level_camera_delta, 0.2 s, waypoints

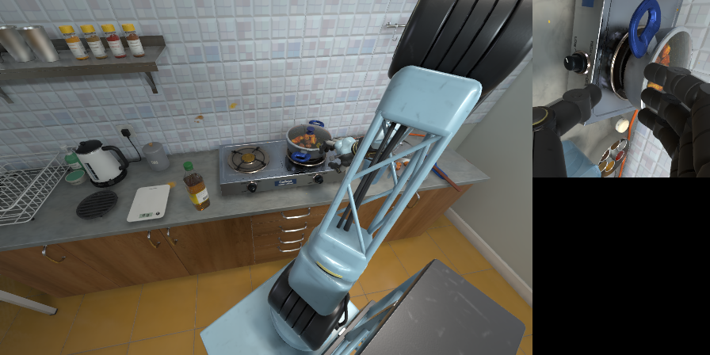R 290 600 734, -29 72 63, -28 -70 66, 46, tips 0 -35 176, 30 33 178, 0 34 178, -30 33 178. Base. Head -36 45. Camera 850, 0 71 71, 100 0 0

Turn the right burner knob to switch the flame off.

R503528486505514513501t500500500i500500500m500500500r500500500 B500500500
